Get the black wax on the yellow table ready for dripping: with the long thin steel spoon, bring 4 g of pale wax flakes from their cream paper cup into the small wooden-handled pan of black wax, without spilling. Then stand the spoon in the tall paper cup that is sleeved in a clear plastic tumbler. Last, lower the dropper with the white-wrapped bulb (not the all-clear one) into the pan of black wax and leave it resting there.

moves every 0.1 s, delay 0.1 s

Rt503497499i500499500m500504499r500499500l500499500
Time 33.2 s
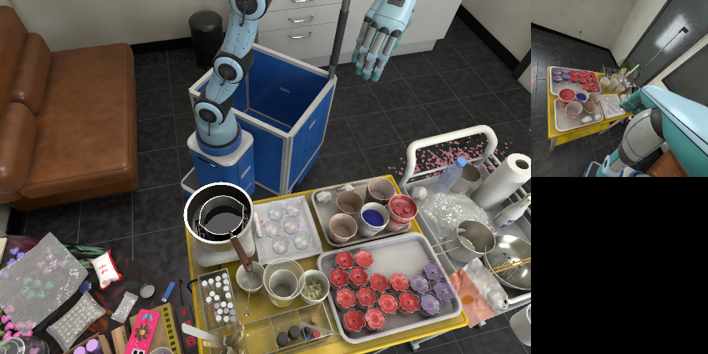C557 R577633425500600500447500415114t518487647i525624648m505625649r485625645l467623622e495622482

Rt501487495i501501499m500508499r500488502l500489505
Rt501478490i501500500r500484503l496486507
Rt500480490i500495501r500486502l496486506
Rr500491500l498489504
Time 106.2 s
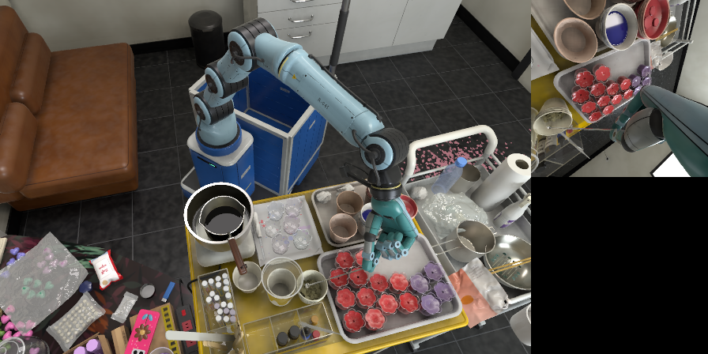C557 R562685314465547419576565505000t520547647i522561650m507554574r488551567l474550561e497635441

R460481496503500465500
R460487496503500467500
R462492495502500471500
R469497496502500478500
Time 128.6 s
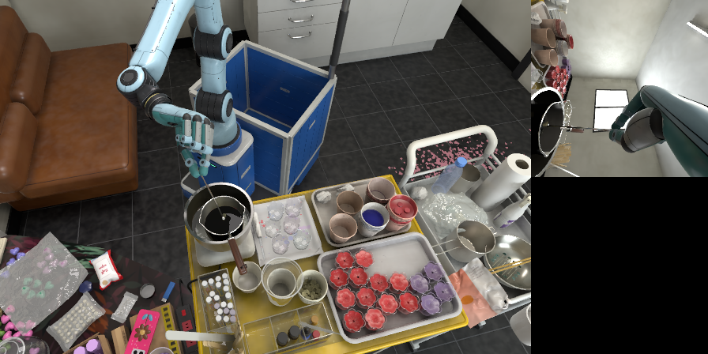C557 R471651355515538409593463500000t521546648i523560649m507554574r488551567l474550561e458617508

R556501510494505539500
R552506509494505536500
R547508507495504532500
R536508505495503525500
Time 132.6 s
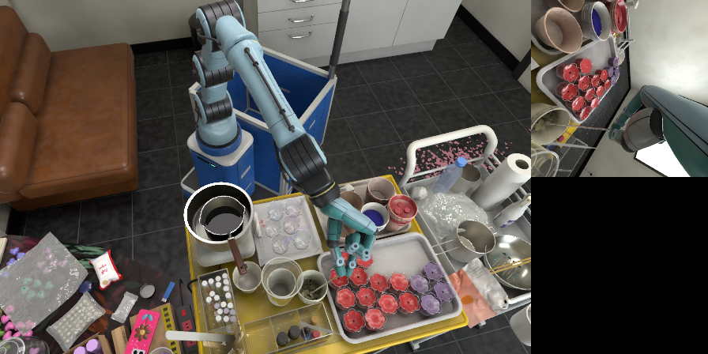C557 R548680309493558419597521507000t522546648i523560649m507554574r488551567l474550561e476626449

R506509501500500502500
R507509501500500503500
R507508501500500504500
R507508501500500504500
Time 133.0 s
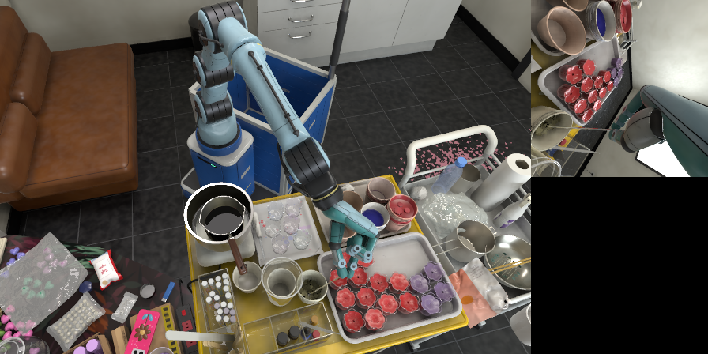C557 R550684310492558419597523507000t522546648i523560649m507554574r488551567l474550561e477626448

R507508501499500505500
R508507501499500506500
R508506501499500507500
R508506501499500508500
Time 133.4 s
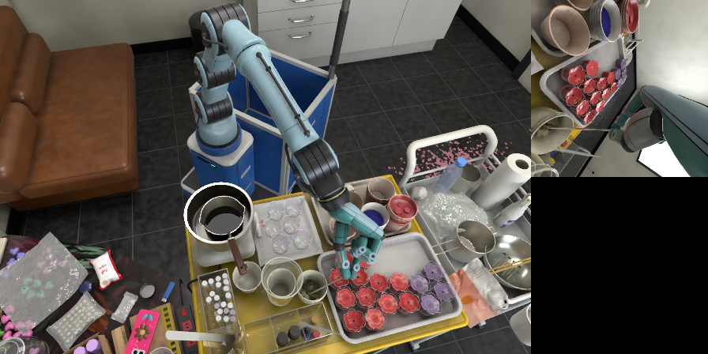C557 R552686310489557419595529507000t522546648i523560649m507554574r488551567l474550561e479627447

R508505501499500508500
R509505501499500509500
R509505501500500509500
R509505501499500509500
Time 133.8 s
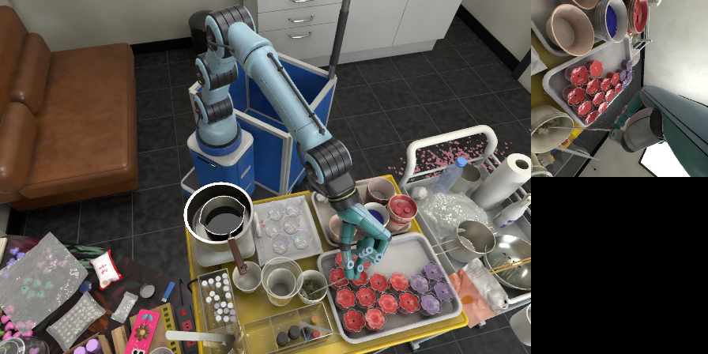C557 R555688310483555418592538507000t522546648i523560649m507554574r488551567l474550561e482628446

R509505501499500509500
R509505501499500510500
R510505501499500511500
R511505501499500511500
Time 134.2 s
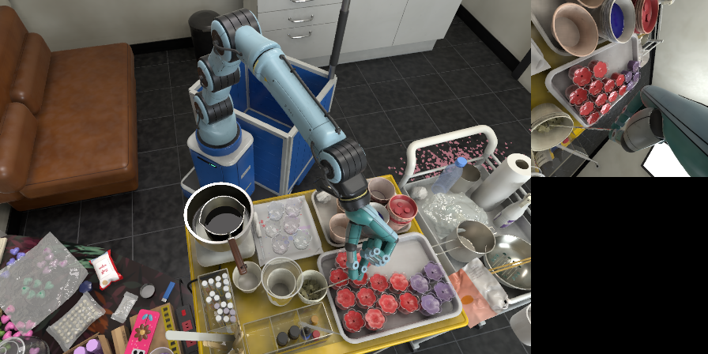C557 R557689310478552417588548507000t522546648i523560649m507554574r488551567l474550561e486630444

R511504502499500511500
R511505501499500511500t502515495
R513506502498500512500
R514507502498501515500
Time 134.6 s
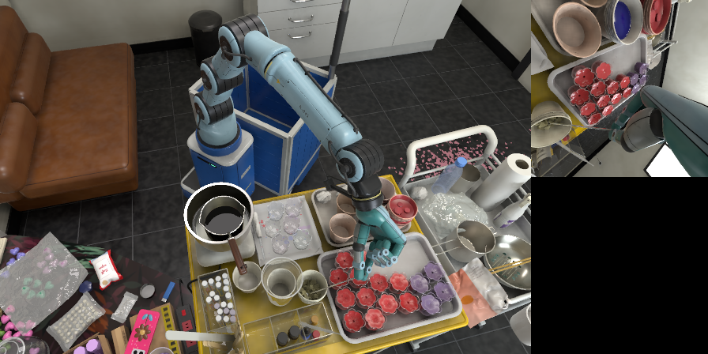C557 R561691311472548417581558506000t522546648i523560649m507554574r488551567l474550561e491632442

R516509502498501517500
R518510502498501520500
R518507502497500522500
R518498502498500520500
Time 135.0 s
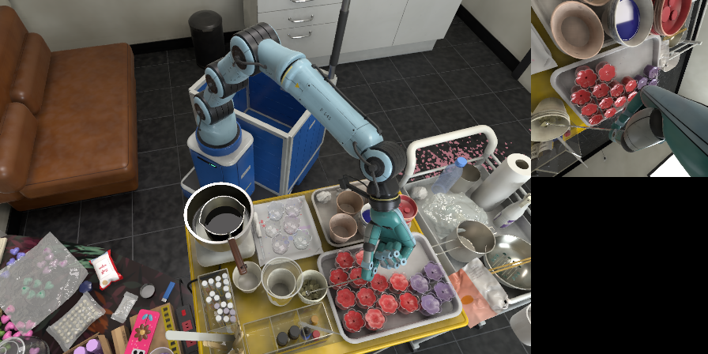C557 R565693311463540416568573505000t521546648i523560649m507554574r488551567l474550561e498637440

R515489502498500515500
R509488501499501509500
R505492501
hold
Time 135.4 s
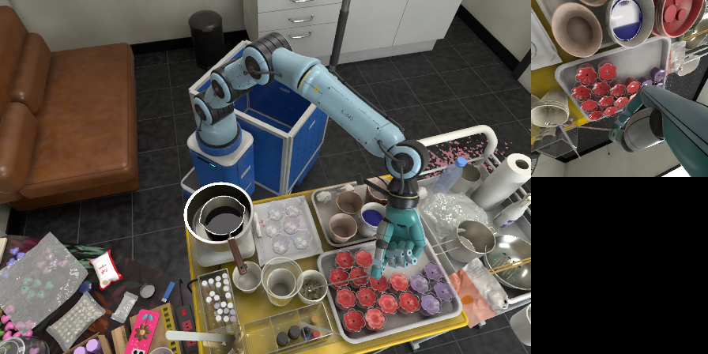C557 R569691312457532415556583503000t521546648i523560649m507554574r488551567l474550561e506642437

hold
hold
R498498500500500498500
R488491501501499489500
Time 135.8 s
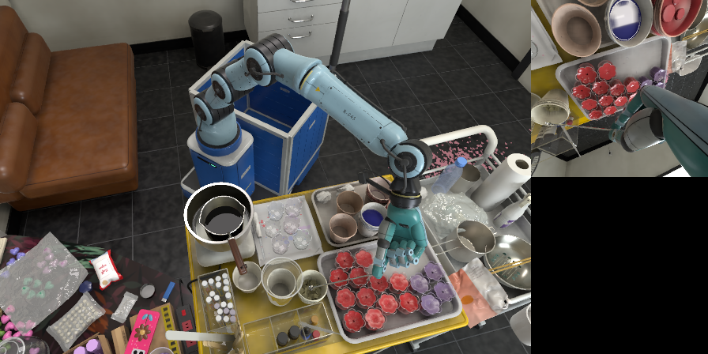C557 R570690312457531416555584503000t521546648i523560649m507554574r488551567l474550561e507643437

R476483501502499478500
R466475502502499469500
R462473503503499465500
R460474503503499464500
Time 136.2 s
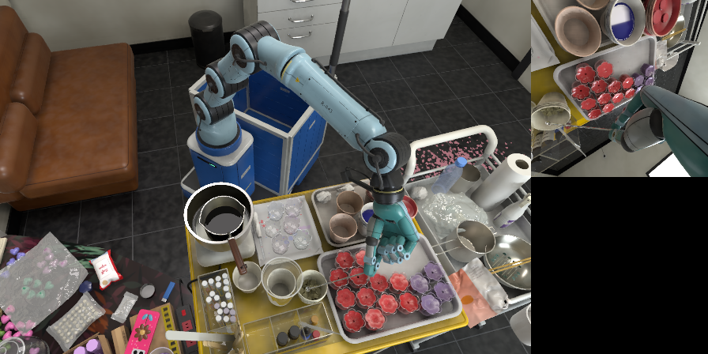C557 R563686312466542416573569505000t521546648i523560649m507554574r488551567l474550561e498636440

R459478502503499465500
R460485500503500467500
R462491498503500471500
R471498497502501479500
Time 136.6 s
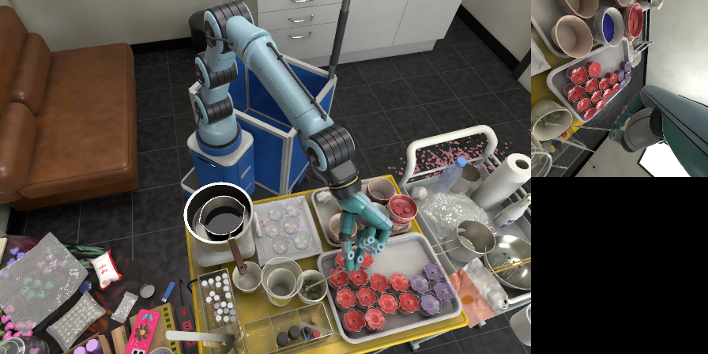C557 R552680313485555418593537508000t521546648i523560649m507554574r488551567l474550561e481627449

R482503497501501487500
R494506499
R500508500500500499500
R505508501500500502500
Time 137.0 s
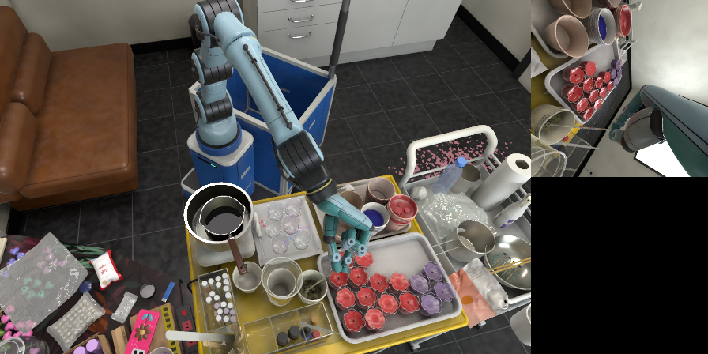C557 R547681312493557418597523507000t521546648i523560649m507554574r488551567l474550561e475625451

R507509501500500503500
R507509501499500504500
R507508501499500504500
R507507501499500505500
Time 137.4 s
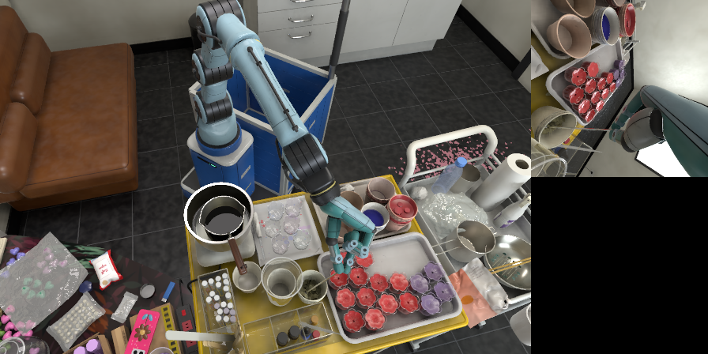C557 R548684312491557418596526507000t521546648i523560649m507554574r488551567l474550561e476625451

R508506501500500506500
R508506501500500506500
R508506501500500507500
R508506501499500507500
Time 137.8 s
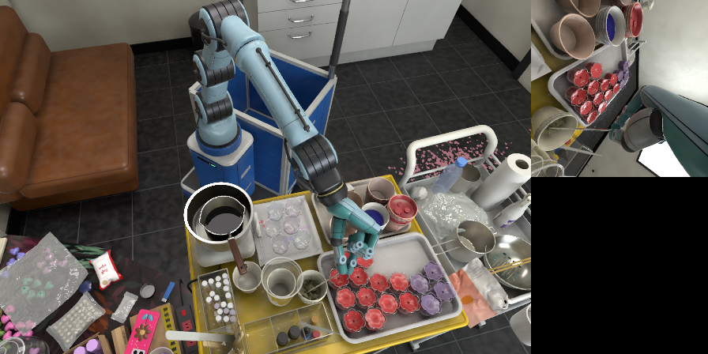C557 R551686313487556418594532507000t521546648i523560649m507554574r488551567l474550561e478626450

R508505501499500507500
R508505501499500507500
R508505501499500507500
R508505501499500507500
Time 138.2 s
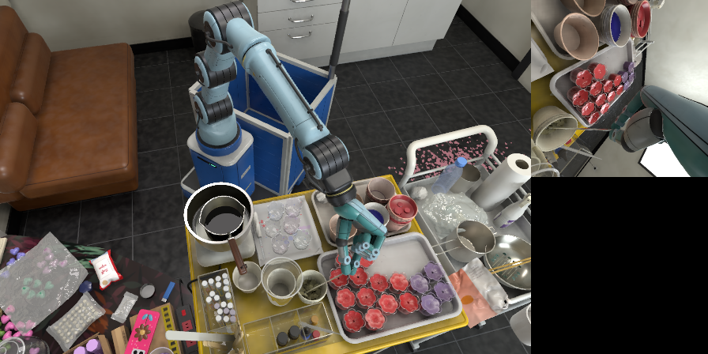C557 R553688313483554417592539507000t521546648i523560649m507554574r488551567l474550561e481627448

R508505501499500507500
R508505501499500507500
R508506501499500508500t504516494i500484493
R509507501499500509500
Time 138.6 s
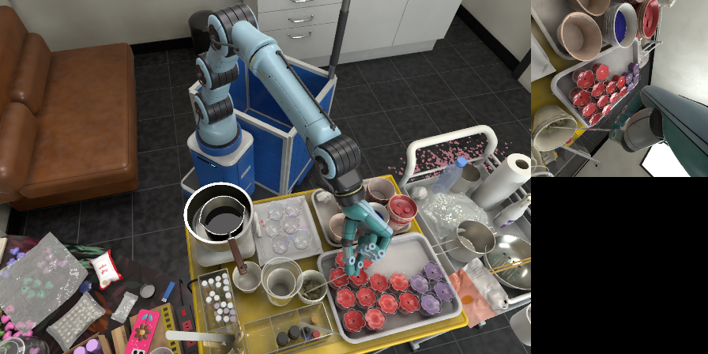C557 R555689313479551417588547507000t521546648i523560649m507554574r488551567l474550561e484628447

R509506501499500510500
R508506501499500510500i501485494
R509506501499500510500
R510507502499500511500
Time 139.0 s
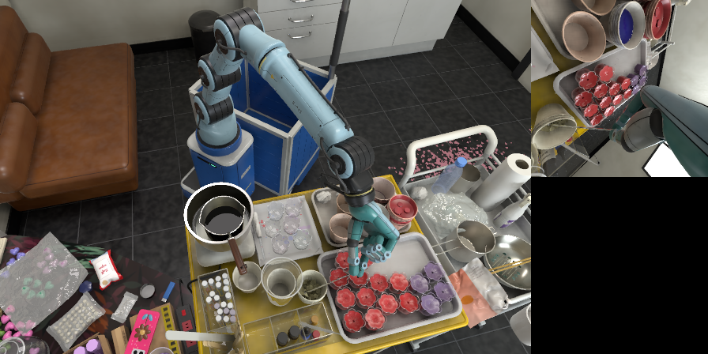C557 R558691313474548416583556506000t521547647i520561649m507554574r488551567l474550561e488630446

R511507501499500512500
R511506502499500512500t504515495
R512507501498501513500
R514506501498501517500
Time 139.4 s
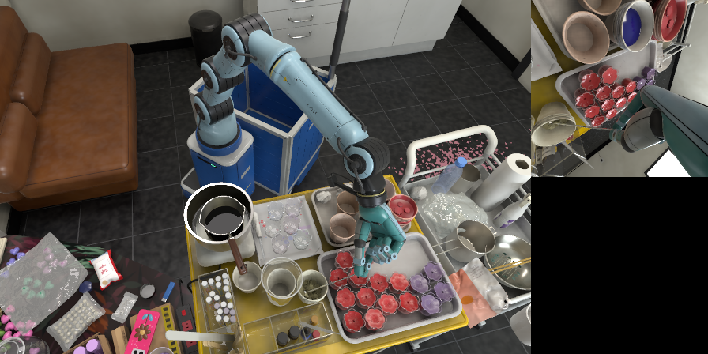C557 R561694314468543416574567506000t521547647i520561649m507554574r488551567l474550561e493633444

R517504502498500520500
R518495502498500520500t503515495
R517486503498500516500
R512485502498501510500
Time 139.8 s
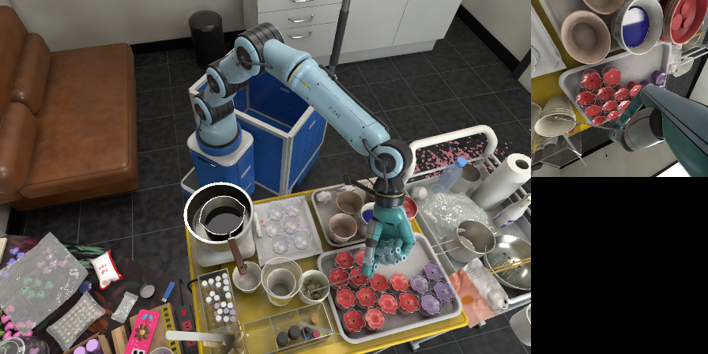C557 R566694314460534415559580504000t521547648i520561649m507554574r488551567l474550561e501638441

hold
R502496500
R500499500500500501500t502514495
hold
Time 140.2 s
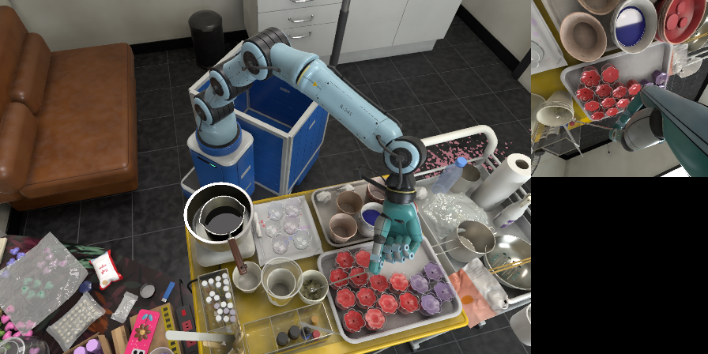C557 R568690314457530415554584503000t521547648i520561649m507554574r488551567l474550561e505640440

hold
hold
R491492499501501491500
R482484499503501481500t501514495i503484494
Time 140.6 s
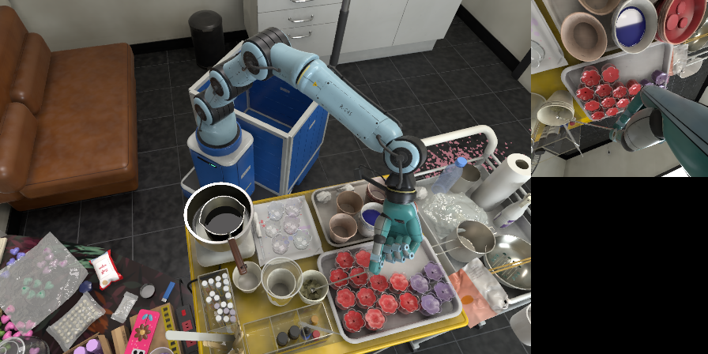C557 R568690314458530415554584503000t521547648i520561649m507554574r488551567l474550561e505640439

R474476498504501473500
R471475498505501470500
R470475497505501470500
R469475497505502469500
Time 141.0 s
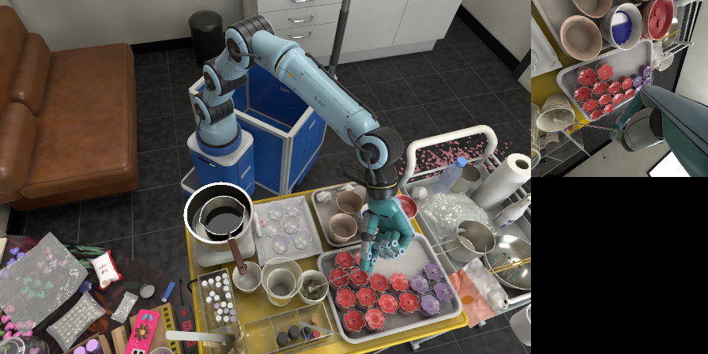C557 R561684314467545417575566505000t520547648i520561650m507554574r488551567l474550561e495634443

R469475497505502469500
R470476498504502470500
R478482498503501478500
hold
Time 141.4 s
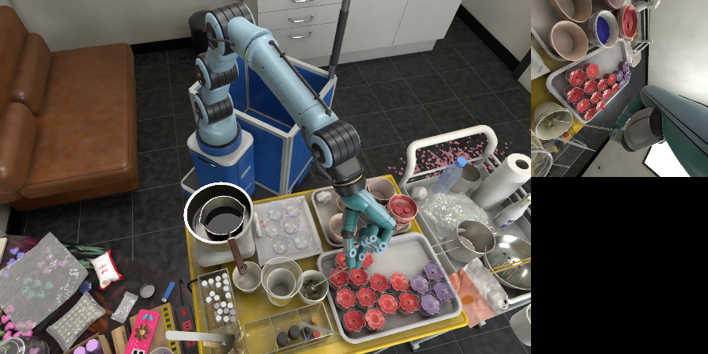C557 R552678313482558420592538506000t520547648i520561650m507554574r488551567l474550561e482627448

R495496499
hold
hold
hold
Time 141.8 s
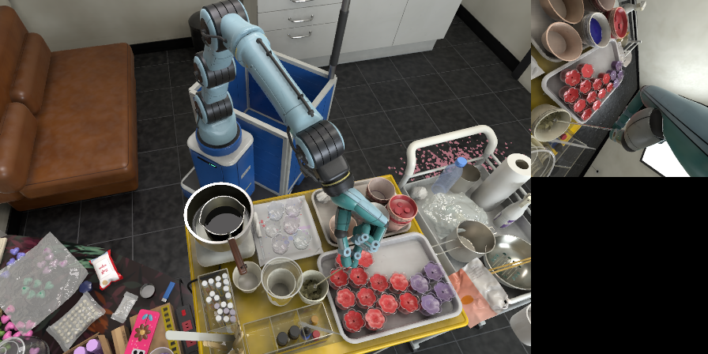C557 R550676313486560421595531507000t520547648i520561650m507554574r488551567l474550561e479626449

R494507499500500496500
R490514498499500494500t500514495
R491517498
R497515499
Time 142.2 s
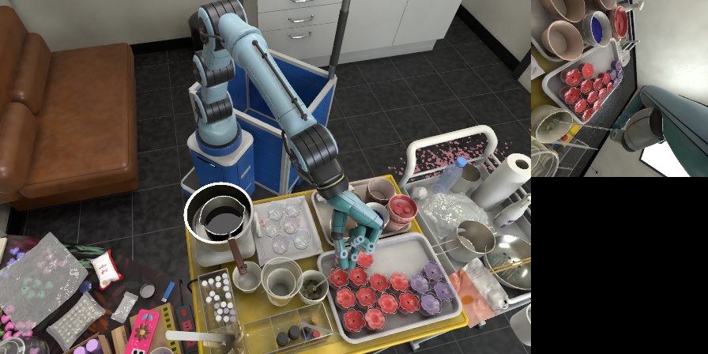C557 R549679313488560421596527506000t520547648i520561650m507554574r488551567l474550561e477626450

R503511500500499500500
R505510501500500502500
R507509501500500503500
R507509501499500504500
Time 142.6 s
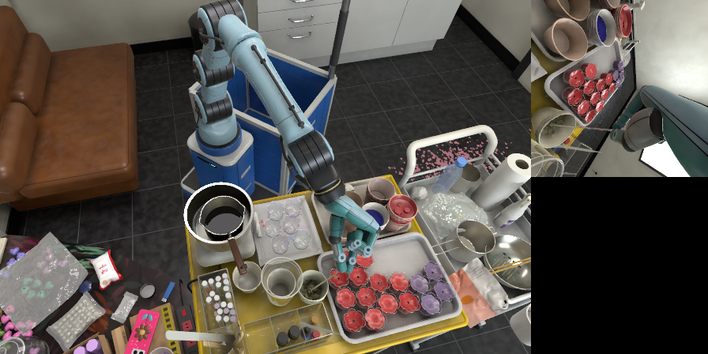C557 R549682313489560420596527507000t519547648i520561650m507554574r488551567l474550561e477626449

R507508501499500504500
R507507501499500505500
R508506501500500505500
R508506501500500506500
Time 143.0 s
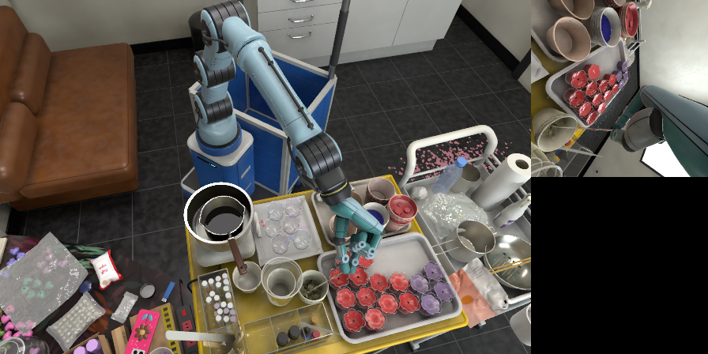C557 R551685313486558420595532506000t519547648i520561650m507554574r488551567l474550561e479627449

R508506501500500507500
R508506501499500507500
R508505501499500507500
R508504501499500507500
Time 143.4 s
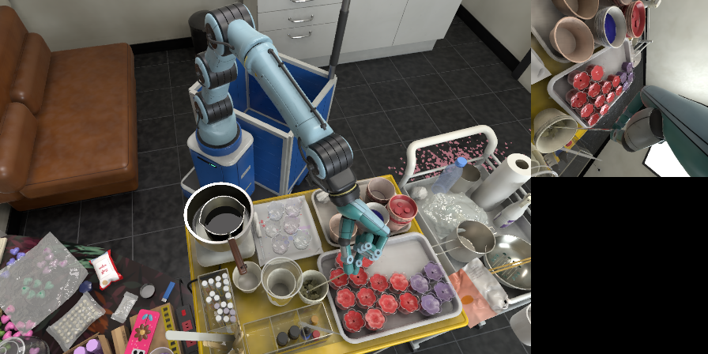C557 R554687313482557420592539506000t519547648i520561650m507554574r488551567l474550561e482628447

R508504501499500507500
R508505501499500508500
R508506501499500508500
R508506501499500509500
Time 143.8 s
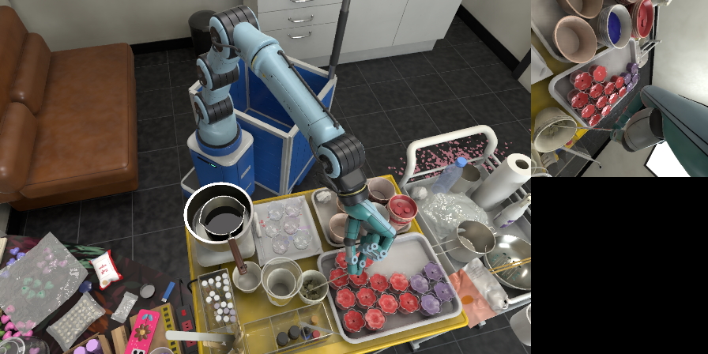C557 R556688313477554419588546506000t519547648i520561650m507554574r488551567l474550561e485629446

R508505501499500510500
R509505501499500510500
R510506501499500511500
R511506501499500511500
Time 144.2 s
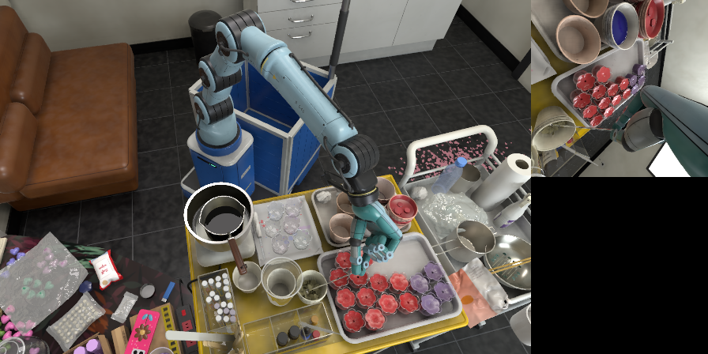C557 R559690314472551419583555506000t519547648i520561650m507554574r488551567l474550561e489631445

R511506501499500511500
R512507502499500512500
R512506502498501513500
R514507502498501516500
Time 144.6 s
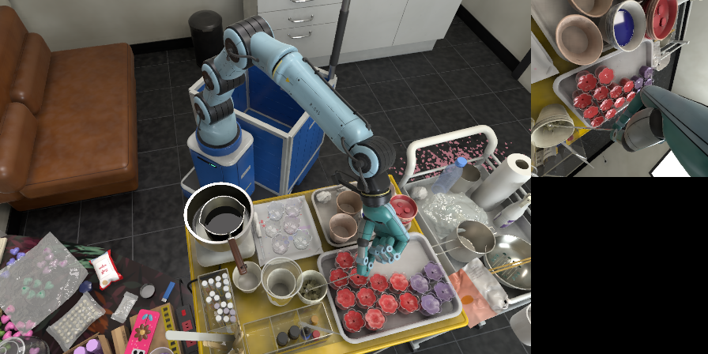C557 R562692314466546418575566505000t519547648i520561650m507554574r488551567l474550561e494634442

R517509502498500519500
R518507502497500521500
R518498502498500520500
R515488502498501516500
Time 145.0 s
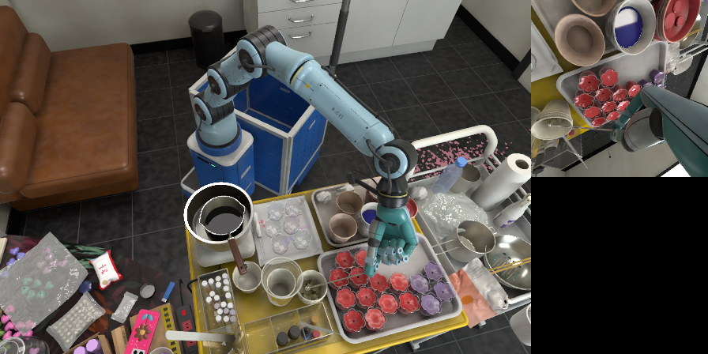C557 R567694314457536417560580504000t519547648i520561650m507554574r488551567l474550561e502639440

R510486502
R505491501499500505500
hold
hold
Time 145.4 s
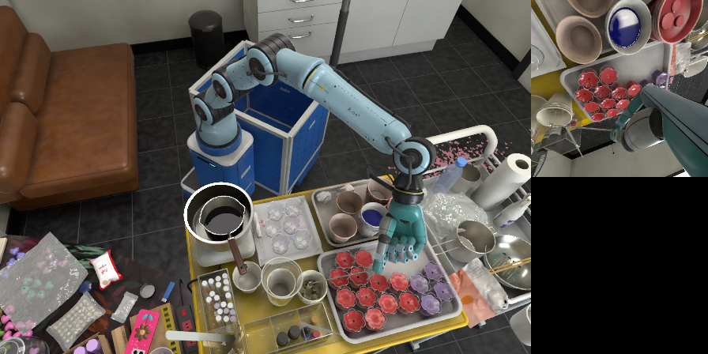C557 R570690315453530417551586502000t519547648i520561650m507554574r488551567l474550561e509643438

hold
R489494500501501489500
R478489500502501478500
R467482500503500469500
